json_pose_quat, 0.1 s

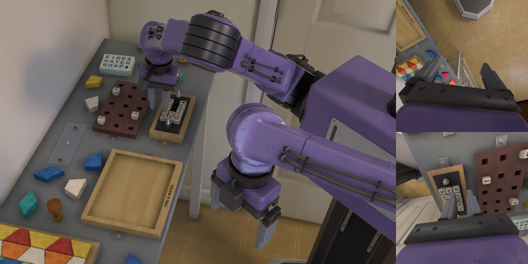R 194 -554 75, 0 0 -100, 57 -82 0, 25. L 418 -67 280, 0 0 -100, 0 100 0, 94. Camera 821 213 973, -50 -49 -71, -73 68 5
{"right": {"position": [0.194, -0.554, 0.075], "rotation": [0.001, -0.954, -0.301, 0.001], "gripper": 0.025}, "left": {"position": [0.418, -0.067, 0.280], "rotation": [0.001, -0.001, 1.000, -0.001], "gripper": 0.094}}

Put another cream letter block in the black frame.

{"right": {"position": [0.237, -0.591, 0.068], "rotation": [0.002, -0.954, -0.301, 0.000]}, "left": {"position": [0.419, -0.068, 0.279], "rotation": [0.000, -0.001, 1.000, 0.000]}}
